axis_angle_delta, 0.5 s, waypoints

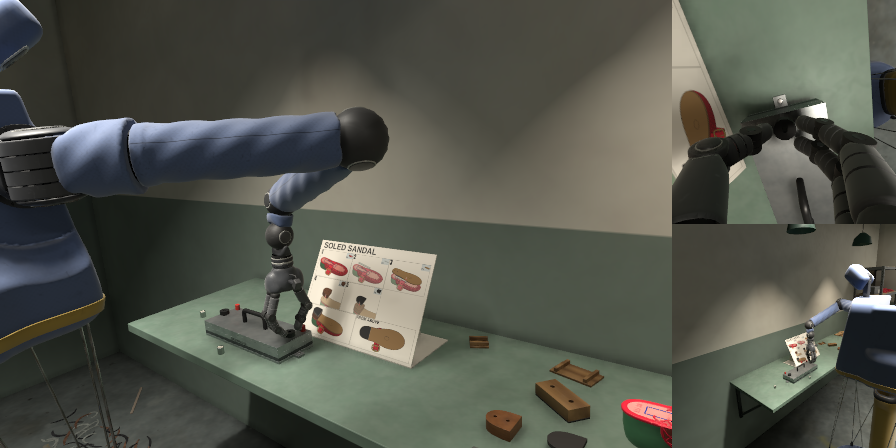R 604 -266 83, -1 0 -100, -92 39 0, 28, tips 0 -26 177, 15 25 178, -15 25 178. Base. Camera -291 -1168 620, 77 61 -20, 60 -79 -8

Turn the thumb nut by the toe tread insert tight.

position: 0.0 0.2 0.1; rotation: 0.00 0.00 1.00 56.6; gripper: 2.8; thumb: 0.0 0.0 0.0; index: 0.0 0.0 0.0; middle: 0.0 -0.1 0.0
base: 0.0 0.0 0.0
